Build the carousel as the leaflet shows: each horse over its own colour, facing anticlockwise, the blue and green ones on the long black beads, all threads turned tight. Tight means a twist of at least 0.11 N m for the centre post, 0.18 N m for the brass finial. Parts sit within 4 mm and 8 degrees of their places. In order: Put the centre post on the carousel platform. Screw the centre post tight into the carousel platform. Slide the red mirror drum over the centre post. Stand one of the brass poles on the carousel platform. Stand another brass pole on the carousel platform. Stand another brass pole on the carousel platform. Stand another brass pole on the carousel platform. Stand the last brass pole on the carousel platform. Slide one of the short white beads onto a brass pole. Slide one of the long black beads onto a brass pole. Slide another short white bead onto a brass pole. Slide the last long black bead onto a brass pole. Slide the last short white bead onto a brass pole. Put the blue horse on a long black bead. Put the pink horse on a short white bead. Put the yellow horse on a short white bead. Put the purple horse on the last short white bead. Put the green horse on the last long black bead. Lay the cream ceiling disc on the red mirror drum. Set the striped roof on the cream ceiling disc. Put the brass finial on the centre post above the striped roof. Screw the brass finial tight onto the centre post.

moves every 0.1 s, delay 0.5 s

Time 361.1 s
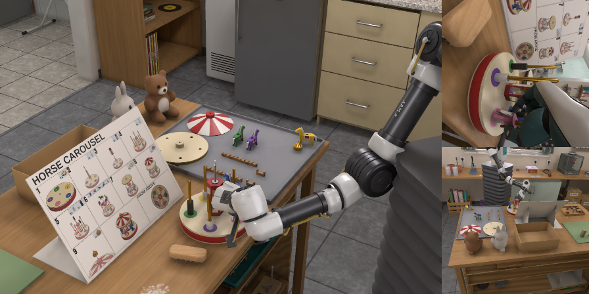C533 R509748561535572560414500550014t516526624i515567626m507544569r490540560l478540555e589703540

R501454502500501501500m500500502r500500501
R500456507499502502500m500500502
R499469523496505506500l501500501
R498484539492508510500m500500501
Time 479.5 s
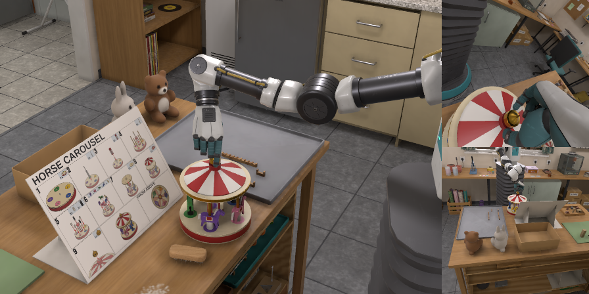C533 R495713572500600500507500400022t515521624i516573625m506543574r490540566l479539559e558663558

Rt499504500i499497500
R502498499500502500500t499499500i499496500
R501498499500505500500
R501498499500516500500t500503500i500498500
R501498499500527500500t501509498i501493498m500500498r500500499l500501499
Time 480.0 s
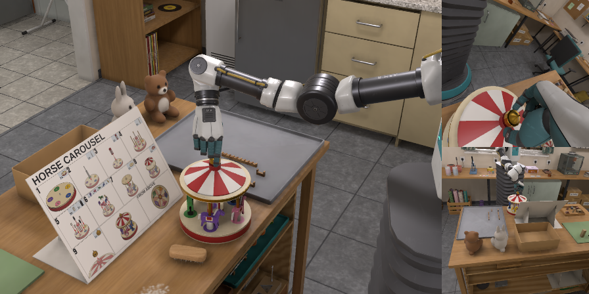C533 R495713572501600500506500400018t515524624i516571625m506543574r490540566l479539559e558663558

R502498499500533500500t502514497i502488497m500500497r500500497l501500497
R502498498500540500500t502514496i502487496m500500497
R502498498500547500500i502487497m500500497r500500497l501500497
R502498498500553500500t502513497m500500497r500500497
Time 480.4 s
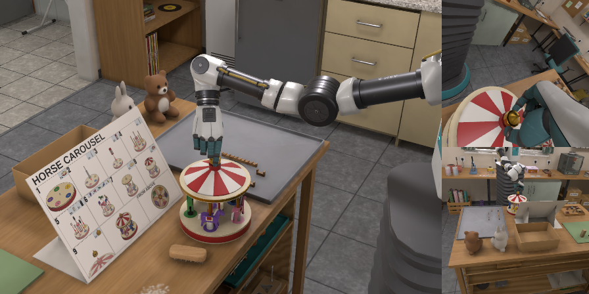C533 R495713572500600500503500400016t515524624i515568625m506543574r490540566l479539559e559665558

R501498498500555501500t503513497m500500497l500500498
R501498498500555501500i501486496m500500497r500500497l500500498
R501498498500554500500
R500498498500554500500t504513497m500500497r500501497l500501498
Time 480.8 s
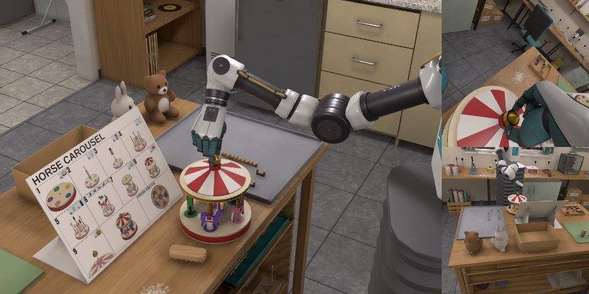C533 R495713572500600500461501408012t514528624i516567625m506543571r490540563l479539557e570680560

R500498498500555500500
R500498498501555500500
R500498498501555499500m500501498r500501498l500501499
R500498498501555499500
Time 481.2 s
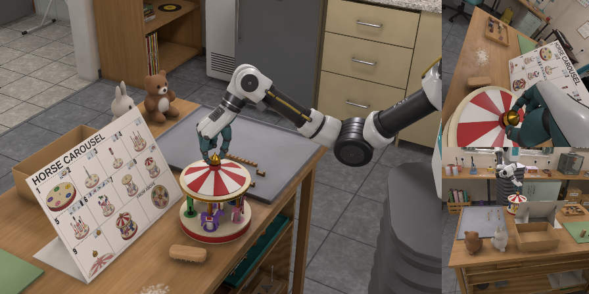C533 R495713572500600500410500457012t513528624i516567625m506544568r490540560l479539554e584694556

R500498498501554499500
R500498498501554499500m500501499r499502499l500501499
R500498498501554499500
R500498498501554499500
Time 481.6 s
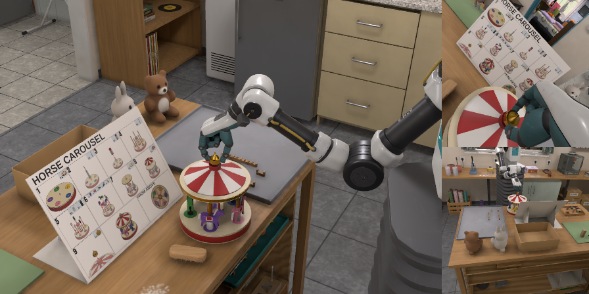C533 R495713572499600499404500529012t514528624i515567625m506544565r490541558l479540552e585700539

R500498499501555499500
R500498499500556499500
R500498499500554499500
R501497499500543498500
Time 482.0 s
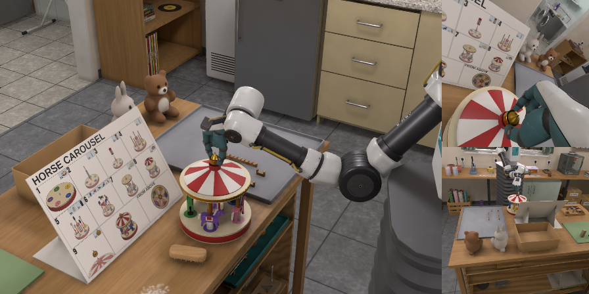C533 R495713572499600499450501586013t515528624i515567625m506545563r490542556l478541551e578696526

R501497499500530498500
R501497499500516499500
hold
hold
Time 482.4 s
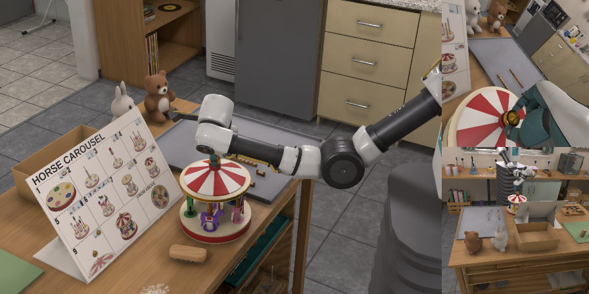C533 R495714571499600499530501595013t514528624i515566625m506545563r490543556l478542551e562680527

hold
R501498499t502509498i501493498
R501498499500498500500t500501500i500499500
R501498499500497500500t500498500i500502500
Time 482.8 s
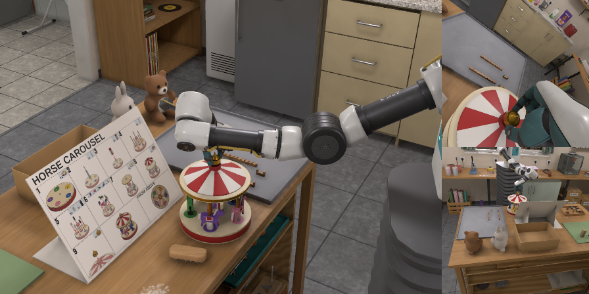C533 R495713571499600500562500579013t514528624i515566625m506545563r490543556l478542551e556672529

R501498499500492500500t500496500i500504500
R501498499500477500500t500494500i500505500m500499502r500499501l500499501
R501499498500460500500t501495500m500499505r500499502
R502499498501450500500t501497500m500500506r500498506l501498505
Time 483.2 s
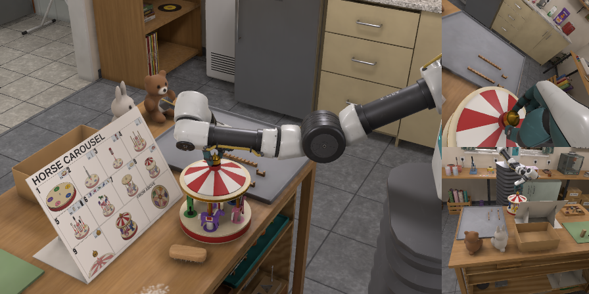C533 R495713571500600500563500578014t514527624i515566625m506545563r490543556l478542551e556672530

R502498498501447500500m500500506r500499504l501499504
R502498498501446500500t501500500m500500506r500497504l501499506
R501498499501446500500m500500502r500498503
R501498499501446500500m500500502r500499503l500499504
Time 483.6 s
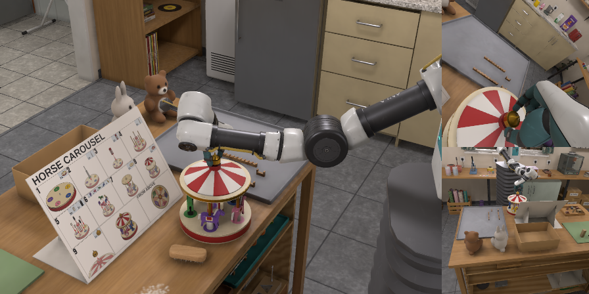C533 R495713572500600499551501586020t514523624i515570625m506545563r490543556l478542551e559676528

R500498499500446500500m500500502l500500502
R501498499500446500500r500500502
R501498499500445500500r500501502
R501498499500445500500m500500501
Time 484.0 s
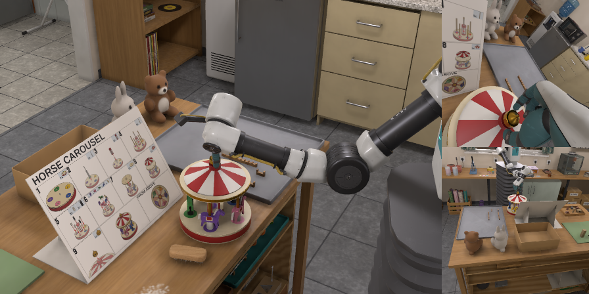C533 R495713571500600499483501599023t515520624i515573625m506544571r490540561l478540556e572691525

R501498499500446500500
R501498499499446500500
R501498499499445500500
R501498499499446500500
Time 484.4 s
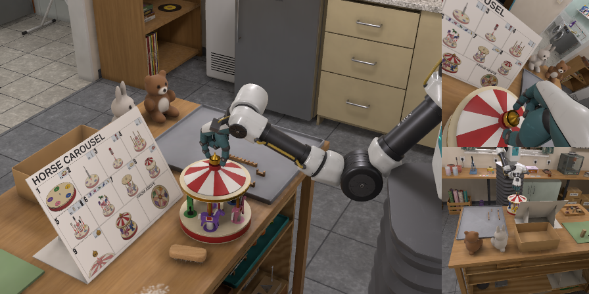C533 R495713572500600500421500562023t515520624i515573625m506544573r490539564l478539560e581699531

R501498499499445500500
R501498499499446499500
R501498499499446499500
R501497499499451500500
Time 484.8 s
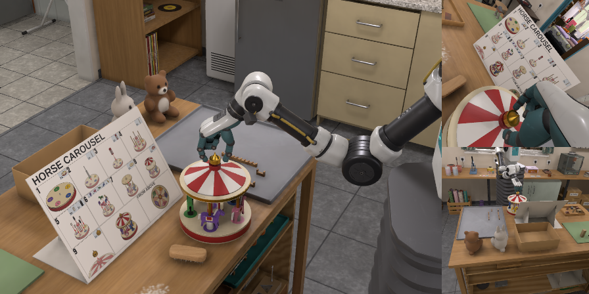C533 R495713572500600501402500483023t515520624i515573625m506544574r490540566l478539560e585696552

R501497498500456501500
R501498499500462500500
R501498498500470500500
R502497499500479500500
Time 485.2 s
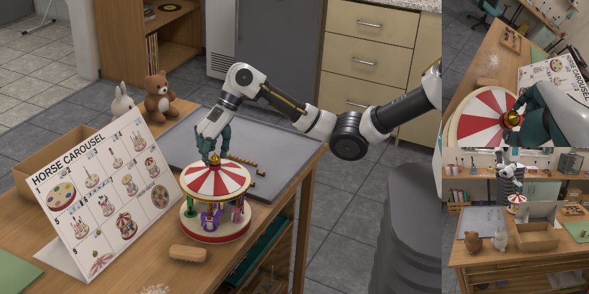C533 R495714572500600500432501427023t515520624i515573625m506544574r490540566l478539560e578688560

R502498498501489500500
R502497499501496500500
hold
R502498499
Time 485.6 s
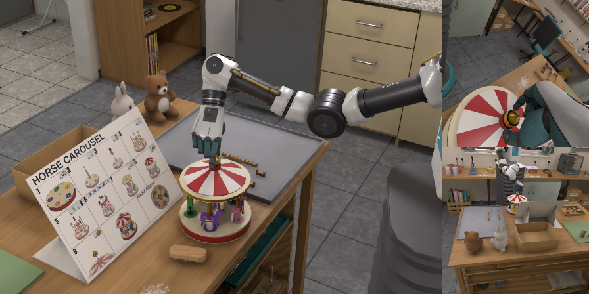C533 R495714572500600500487500401023t515520624i515573625m506544574r490540566l478539560e564671559

hold
Rt500501500i500499500
Rt500505500i500496500
R501499498t500505500
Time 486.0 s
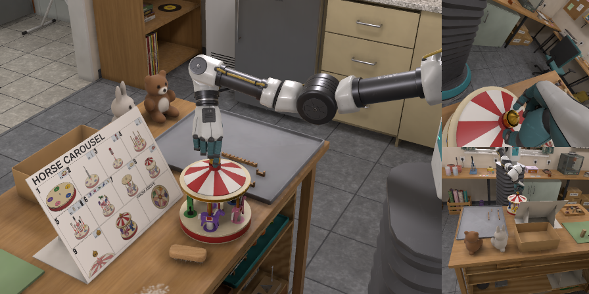C533 R495713571500600500507500400023t515520624i515573625m506544574r490540566l478539560e558663558

Rt500505500i500495500
R502498498500501500500t500504500i500495500
R502498499500502500500t500504500i500495500
R502498499500503500500t500503499i501497499
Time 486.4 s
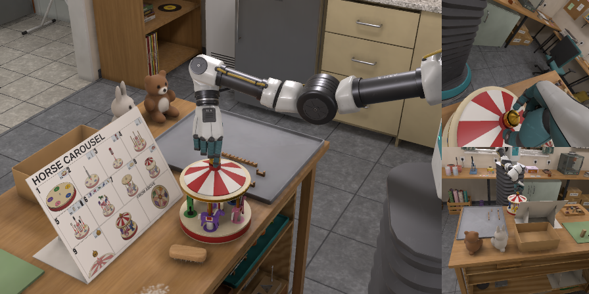C533 R495713572500600500507500400022t515521624i515572625m506544574r490540566l478539560e558663558

R501498499500511500500t501508498i502492498m500500498r500500498l501500498
R501498499500523500500t501513496i502487496m500500497r500500497
R502498499500531500500t501514496m500500497r500500497l501500497
R502498498500537501500t502514496i501486496m500500497r500500497
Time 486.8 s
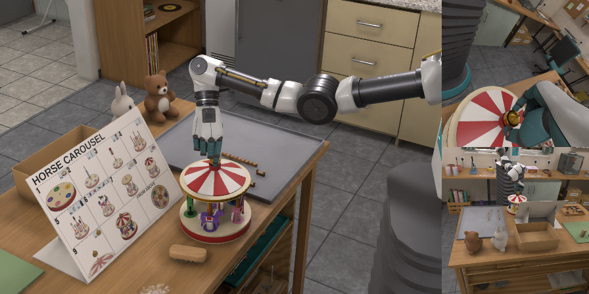C533 R495714571500600500506500400016t515525625i515568626m506544574r490540566l478539560e558663558

R502498499500545501500m500500497r500500497l501500497
R501498498500551500500t503513497m500500497r500500497
R501498498500554500500m500500497r500500497l500500498
R501498498500554500500m500500497r500501497l500500498
